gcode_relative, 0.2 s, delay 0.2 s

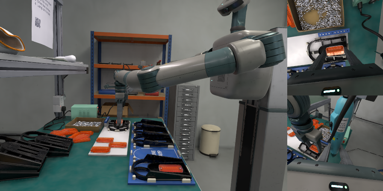R 622 -308 179, 76 28 -59, 35 -94 0, 36. L 630 -163 40, 0 0 -100, 1 -100 0, 76. Base. Camera 531 885 328, -4 -99 -13, -100 3 4

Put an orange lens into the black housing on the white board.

T1 G91 G1 X0.0 Y0.0 Z0.0 A0.0 B0.0 C0.0 S25.7
T2 G91 G1 X0.2 Y-0.4 Z-0.4 A0.0 B0.0 C0.0 S71.8
